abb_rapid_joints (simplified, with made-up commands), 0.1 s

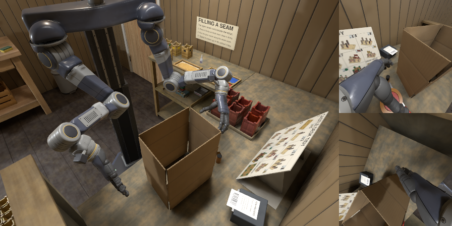R joints -35 49 66 92 -5 -109 55, 542 -105 292, 12 94 -33, 40 -35 -84, 30, tips 56 104 74, 27 144 97, 4 153 102, -18 145 98, -39 123 85. L joints 61 21 -26 91 56 -94 -10, 450 302 215, -7 -62 -78, -100 3 7, 96, tips 15 24 116, 21 -118 117, 4 -119 118, -13 -119 114, -28 -116 94. Torso joints 743. Base. Camera 925 -156 862, -65 34 -67, 49 87 -3
T_ROB_R: MoveAbsJ [-34.9,48.9,66.0,91.8,-4.8,-109.3,55.3], v10, fine, tool0;
T_ROB_R: g_MoveTo 29.7;
T_ROB_R: Set_thumb [55.8,103.9,74.1];
T_ROB_R: Set_index [27.2,143.7,96.6];
T_ROB_R: Set_middle [4.5,153.3,101.9];
T_ROB_R: Set_ring [-18.0,144.6,97.6];
T_ROB_R: Set_little [-39.5,123.1,84.8];
T_ROB_L: MoveAbsJ [61.4,21.2,-26.2,90.7,56.4,-93.5,-10.4], v10, fine, tool0;
T_ROB_L: g_MoveTo 96.0;
T_ROB_L: Set_thumb [15.2,23.8,116.0];
T_ROB_L: Set_index [21.2,-117.7,116.8];
T_ROB_L: Set_middle [3.6,-118.8,117.6];
T_ROB_L: Set_ring [-12.8,-119.4,114.2];
T_ROB_L: Set_little [-28.2,-115.6,93.7];
Set_torso [743.4];
Set_base [0.0,0.0,0.0];

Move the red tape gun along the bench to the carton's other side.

T_ROB_R: g_MoveTo 29.6;
T_ROB_R: Set_index [27.3,143.7,96.6];
T_ROB_R: Set_middle [4.3,153.0,102.1];
T_ROB_R: Set_little [-39.4,123.0,84.8];
T_ROB_L: MoveAbsJ [62.4,20.6,-27.1,90.0,57.4,-93.4,-24.2], v80, fine, tool0;
T_ROB_L: Set_thumb [15.2,24.6,115.3];
T_ROB_L: Set_index [21.1,-116.9,116.7];
T_ROB_L: Set_middle [3.5,-118.9,117.5];
T_ROB_L: Set_ring [-12.9,-119.3,114.3];
T_ROB_L: Set_little [-27.8,-115.7,93.8];
Set_base [0.2,0.1,0.0];
